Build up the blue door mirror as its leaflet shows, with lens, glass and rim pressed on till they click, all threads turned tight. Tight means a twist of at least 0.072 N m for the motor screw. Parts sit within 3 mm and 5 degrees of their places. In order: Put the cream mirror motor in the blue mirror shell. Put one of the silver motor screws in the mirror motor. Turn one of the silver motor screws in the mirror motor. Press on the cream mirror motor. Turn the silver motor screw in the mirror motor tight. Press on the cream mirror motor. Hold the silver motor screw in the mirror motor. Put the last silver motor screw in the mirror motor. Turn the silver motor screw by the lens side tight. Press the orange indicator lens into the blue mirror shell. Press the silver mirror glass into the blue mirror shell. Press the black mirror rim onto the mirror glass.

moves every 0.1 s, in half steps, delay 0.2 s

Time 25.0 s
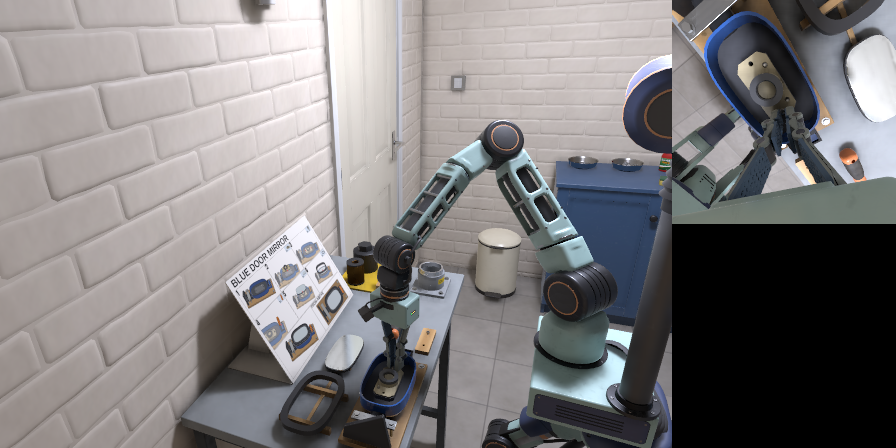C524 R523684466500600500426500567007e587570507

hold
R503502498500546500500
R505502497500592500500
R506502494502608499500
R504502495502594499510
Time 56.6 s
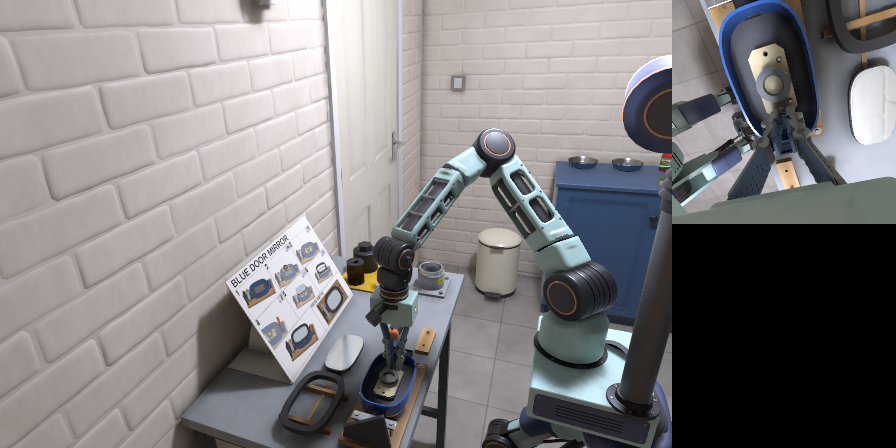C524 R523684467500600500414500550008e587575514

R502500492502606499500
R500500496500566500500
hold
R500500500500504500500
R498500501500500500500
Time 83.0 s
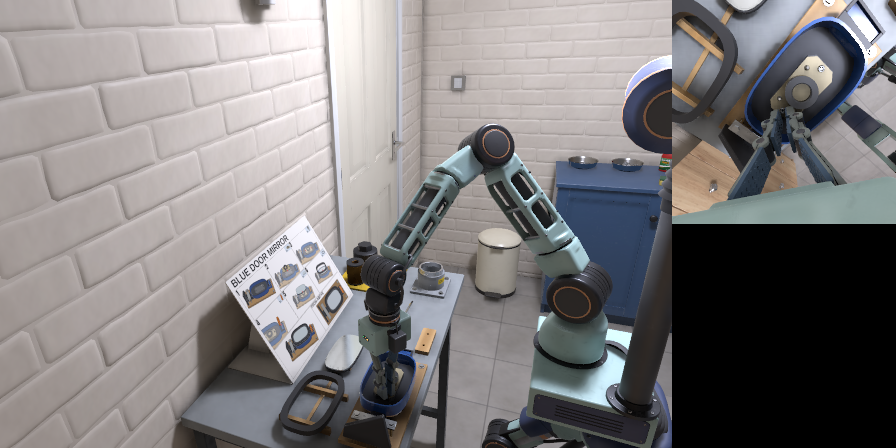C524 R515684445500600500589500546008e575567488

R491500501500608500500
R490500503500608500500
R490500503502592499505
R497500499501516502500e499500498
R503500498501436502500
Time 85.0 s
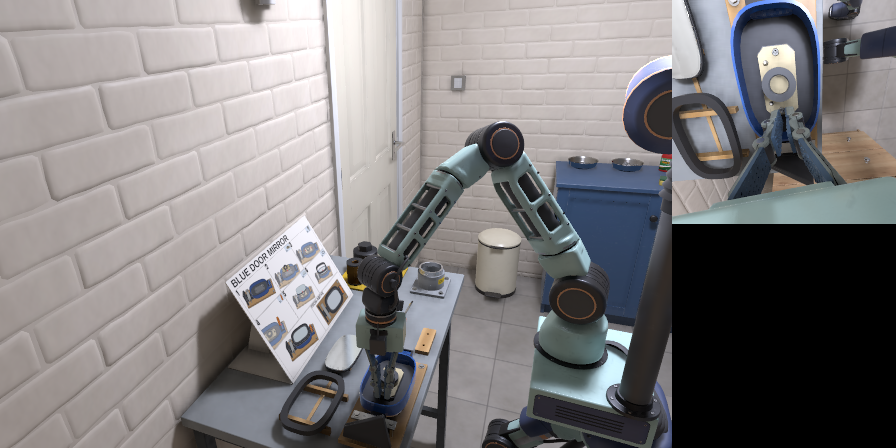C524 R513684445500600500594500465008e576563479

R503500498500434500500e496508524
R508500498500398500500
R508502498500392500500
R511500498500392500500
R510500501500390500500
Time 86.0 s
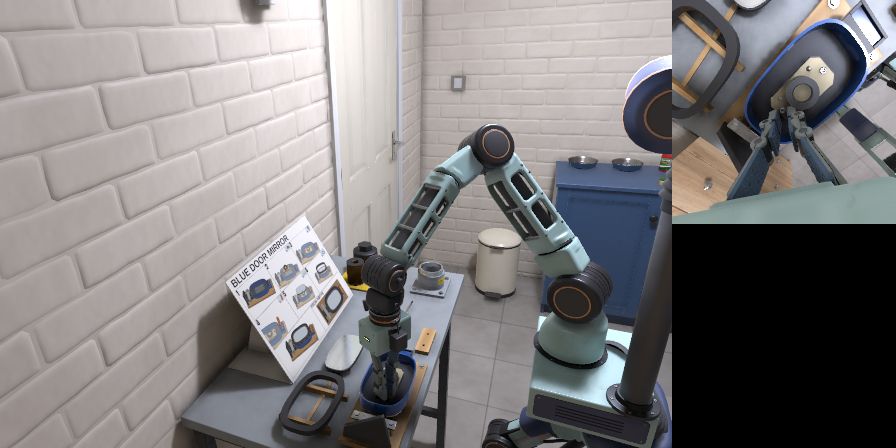C524 R516684445500600500577500564013e575568490

R492500498500610500500
R491500501500610500497
R489500502500608500500
R490500503502606499500
R491500505502594499505e501494478
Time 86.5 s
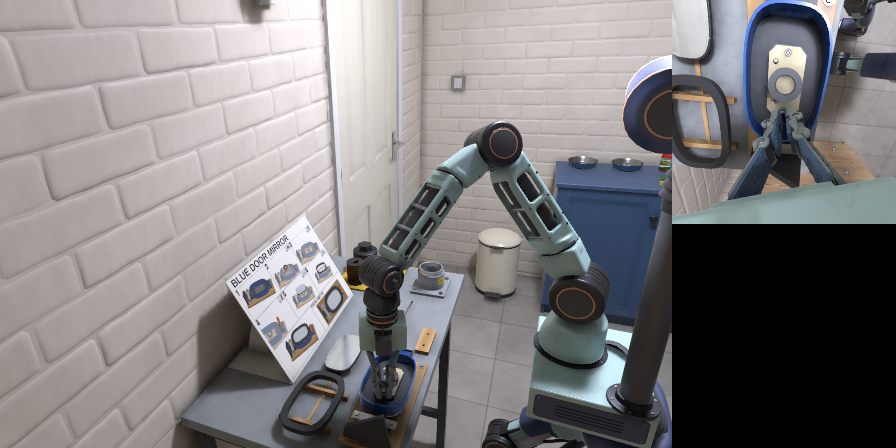C524 R514684445500600500599500484007e576563481

R498500501501516502500
R505500497501436502500
R509500495500398500500
R508502498500390500500
R509500499500392500500
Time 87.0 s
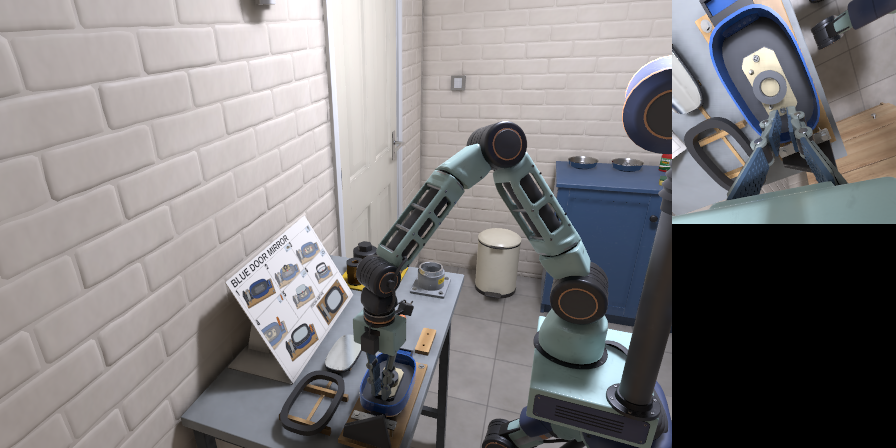C524 R513684445500600501587501451013e576563478

R510500501500392500500
R509500504500392500500e494520548
R507500503499408498494e493522546
R500500500499484498500
R496500498500564500500
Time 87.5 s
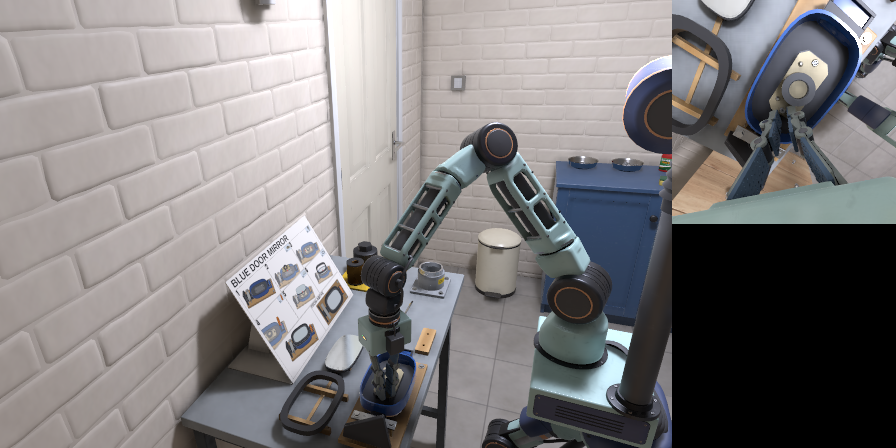C524 R515684445500600501586500551013e575567488

R492500498500602500500
R492500498500608500500
R491500501500610500500
R491500501501608502500
R490500503503610501500
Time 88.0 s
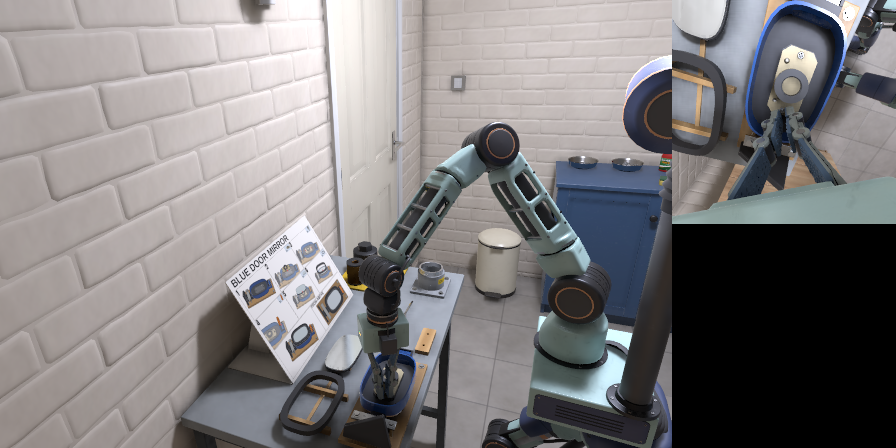C524 R514684445500600500600500506008e576564483

R491500505502600499500
R493500504500562500500
R497500502
R498500501501502502500
hold
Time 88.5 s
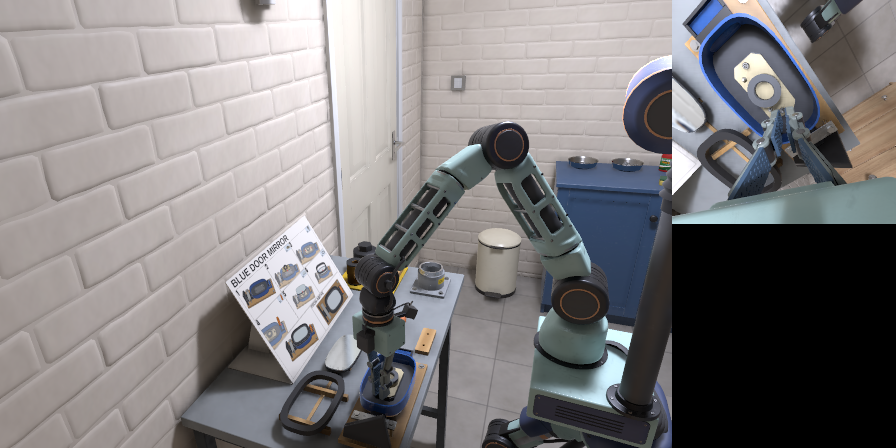C524 R513684445501600500567500426008e576562475

hold
R501500497500454500505e498506520
R504500495500408500500
R508502498500392500500
R511500498498392501500
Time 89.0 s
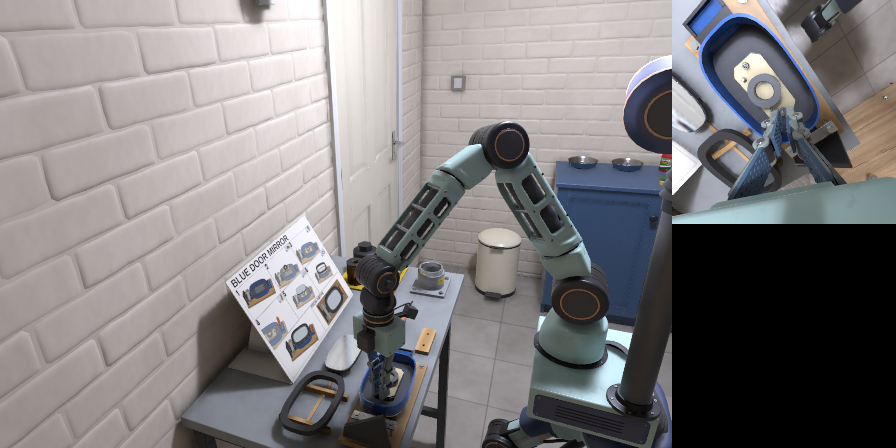C524 R513684445500600501569500428008e576562476

R509500499498392501500
R508500502500392500500
R508500502500394500500e494520544
R508500502500408500494
R501502502500482500500
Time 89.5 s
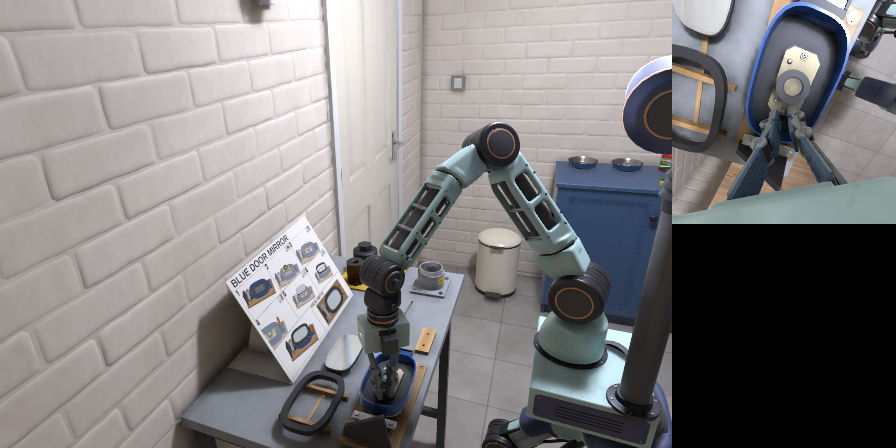C524 R515684445500600500595500530013e576565485

R495502499500564500500
R492500498500600500500
R492500498500606500500
R491500501500604500497
R489500502500606500505
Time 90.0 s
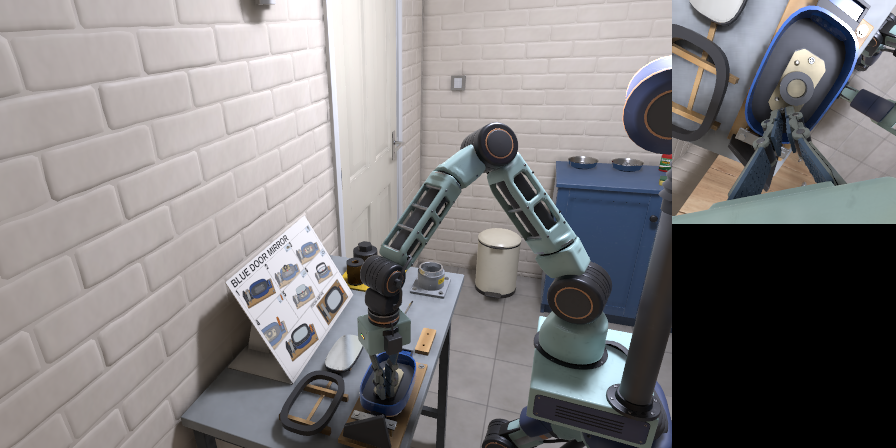C524 R515684445500600500594500535008e576565485

R490500503502606499500e500490469
R493500504503590501510e500494477
R498500501501516502505
R505500497500436500500
R508500498500400500500
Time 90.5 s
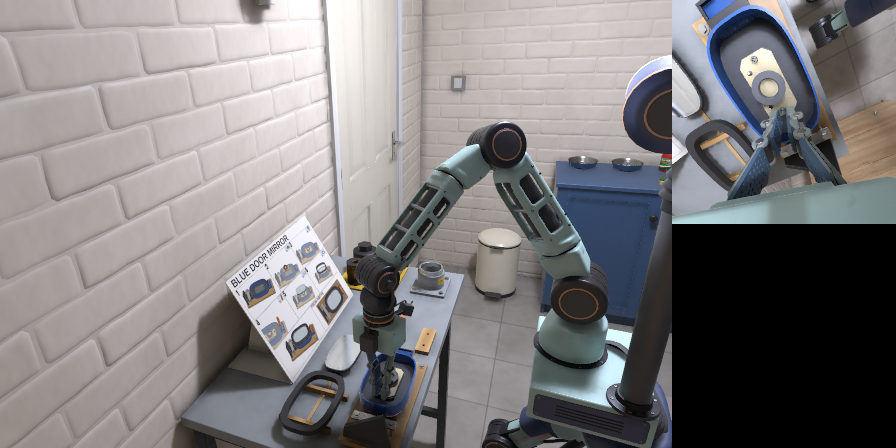C524 R513684445500600501576500435014e576562476

R508500498500394500500
R509500499500394500500
R509502499500394500500
R508500502498394501500
R507500503500410500494
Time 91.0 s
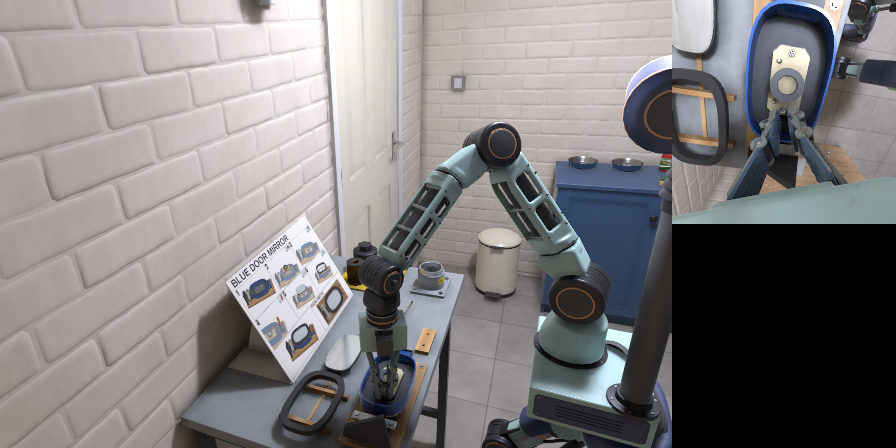C524 R514684445500600501599500511013e576565483

R501500502500484500500
R495500499500564500500e500492481
R492500498500600500500
R492500498500606500500
R491500501500606500497
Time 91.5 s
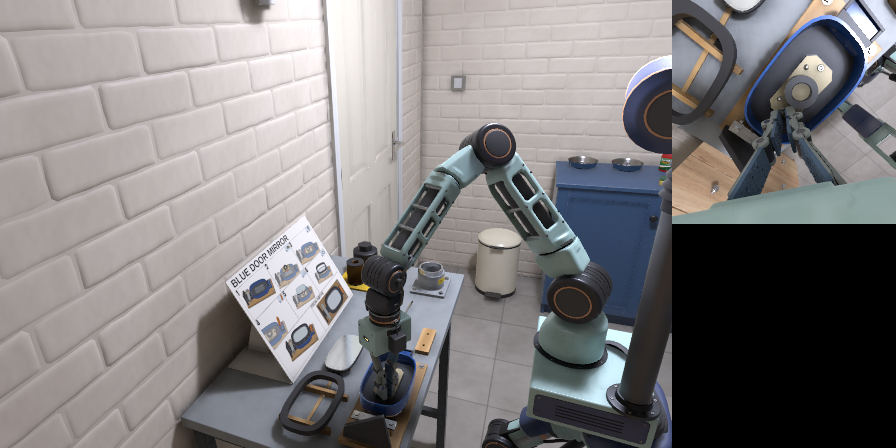C524 R515684445500600500590500544008e575566487

R489500502500606500500
R490500503500604500500
R493500504501590502505
R498500501503514501500
R503500498502436499500
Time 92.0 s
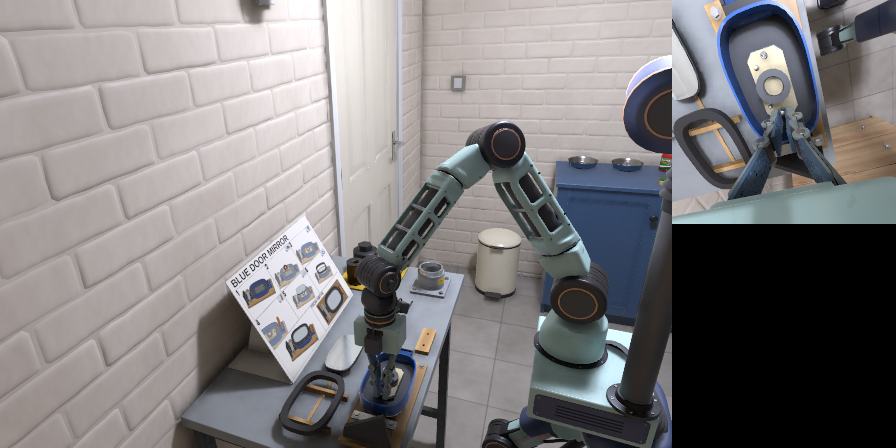C524 R513684445500600500590500456007e576563477

R508500498500402500500
R510500497498396501500e498512539
R509500499500394500500e495516543
R508500502500394500500
R508500502500396500500
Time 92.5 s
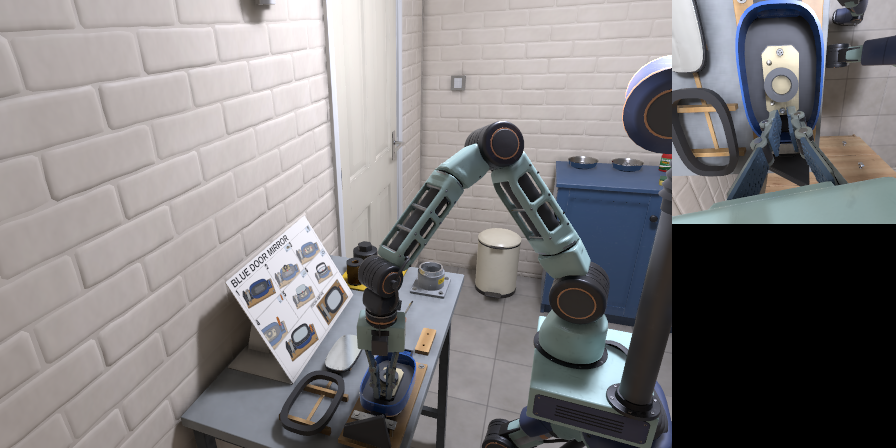C524 R514684444500600500600500491013e576564481

R507500503500412500494
R500502500500484500500
R496502498500562500500
R492500498500600500500
R492500498500606500500
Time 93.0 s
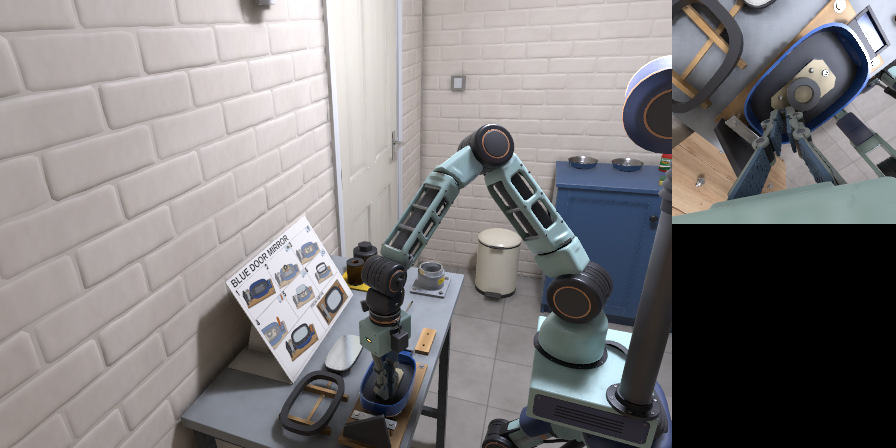C524 R516684445500600500581500559008e575567489

R491500501500606500500
R489500502500606500500e501490471
R490500503500604500500e501492474
R491500505500590500505e503492475
R498500501501516502500e500498493
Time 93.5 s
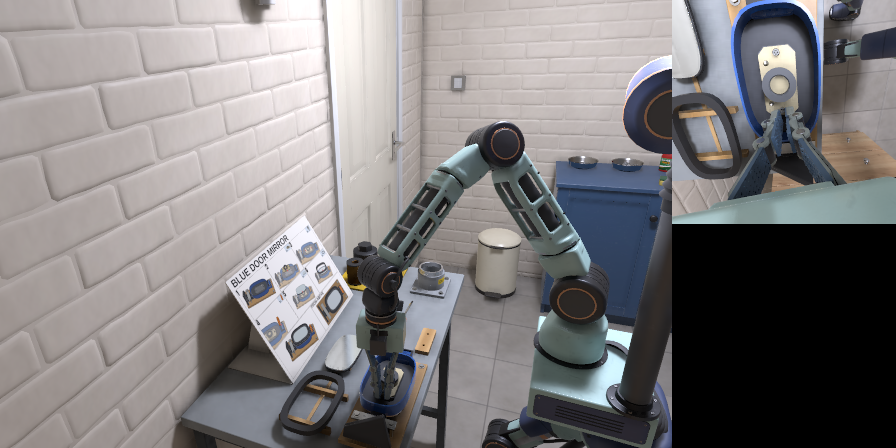C524 R514684445500600500597500475008e576563479

R503500498501436502500
R508502498500402500500
R508500498500394500500
R509500499500394500500
R510500501500396500500
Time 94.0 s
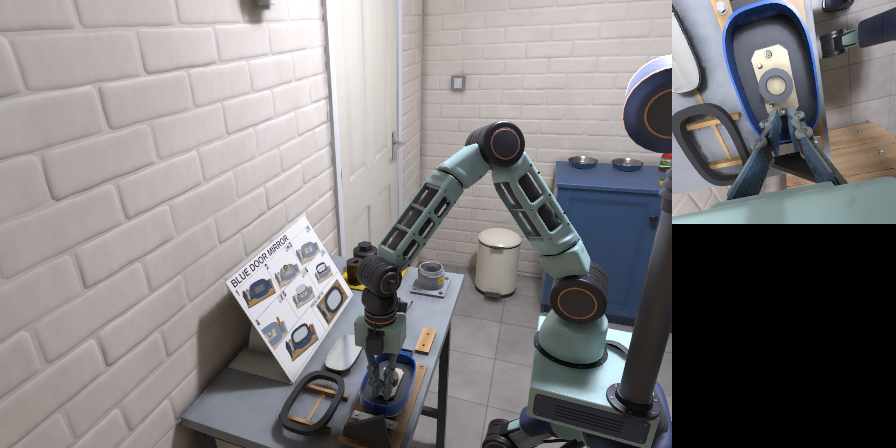C524 R513684445500600500596500472013e576563480

R508500502500396500500
R507500503500410500494e496520540
R502500499500484500500
R496500498500562500500
R493500497500598500500
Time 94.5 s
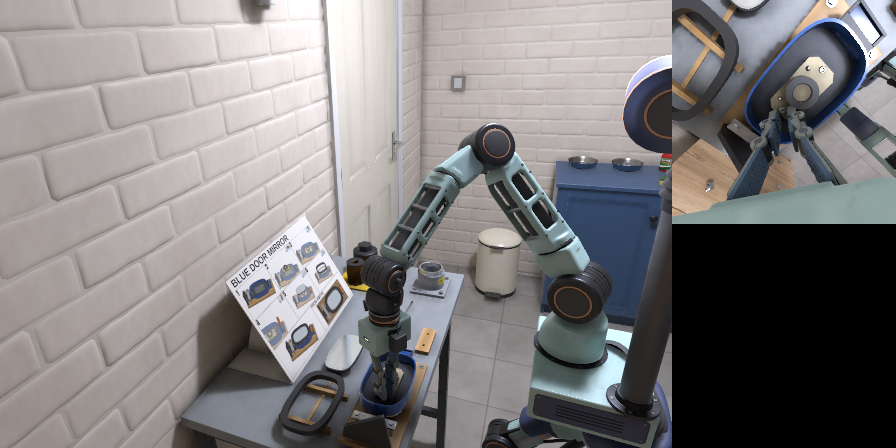C524 R516684445500600500578500562012e575567490

R492500498500606500500
R491500501500606500497
R489500502500606500500
R490500503502606499500
R492500502503590501505
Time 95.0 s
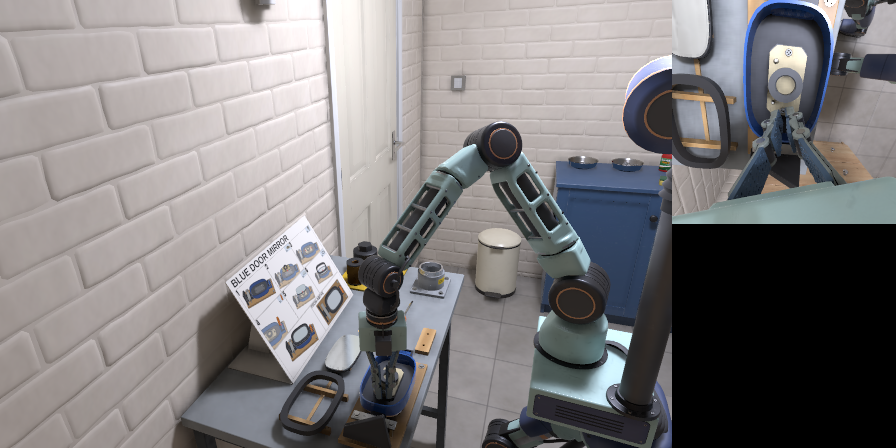C524 R514684445500600500599500486008e576564481

R498500501501516502500e500498500
R503500498500436500500
R509500499500400500500
R510500497500394500500
R509500499500394500500
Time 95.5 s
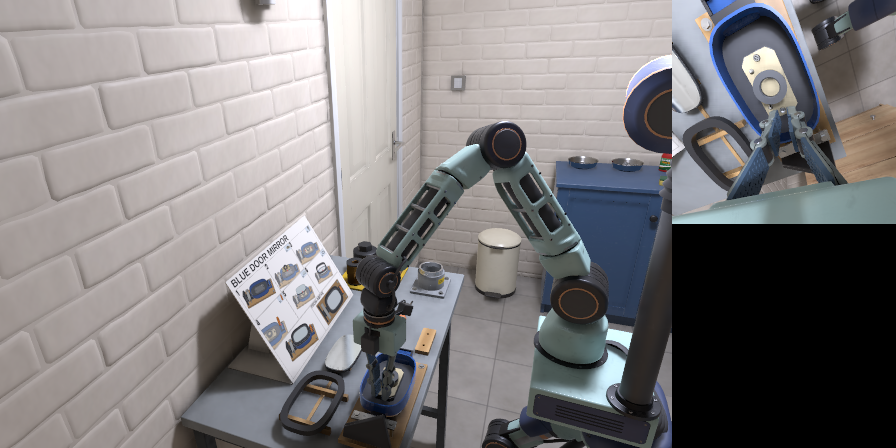C524 R513684445500600500583500445013e576563478

R508502502498396501500
R508500502498394501500
R507500503500410500494
R500500500500486500500e497508511
R495500499500564500500
